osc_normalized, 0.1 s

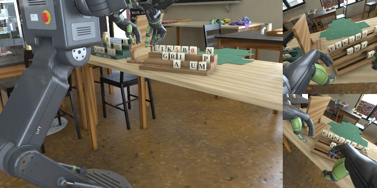R 439 -111 941, -5 34 -94, 99 14 0, 46, tips 15 16 124, 24 77 125, 7 78 126, -10 40 66, -21 39 60. L 496 32 937, 6 -33 -94, -99 -16 0, 31, tips 15 -24 124, 24 -69 125, 6 -70 125, -10 -40 66, -21 -39 60. Base. Camera -610 -936 1127, 72 62 -32, 64 -77 -4

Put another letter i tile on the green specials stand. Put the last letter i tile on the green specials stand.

[0.078, -0.028, 0.000, 0.000, 0.000, 0.000, 0.23, 0.000, 0.015, 0.000, 0.000, -0.016, 0.000, 0.000, -0.019, 0.000, 0.000, 0.000, 0.000, 0.000, 0.000, 0.000, 0.059, -0.024, 0.032, 0.000, 0.000, 0.000, 0.35, 0.000, 0.000, 0.000, 0.000, 0.000, 0.000, 0.000, 0.000, 0.000, 0.000, 0.000, 0.000, 0.000, 0.000, 0.000, 0.000, 0.000, 0.000]
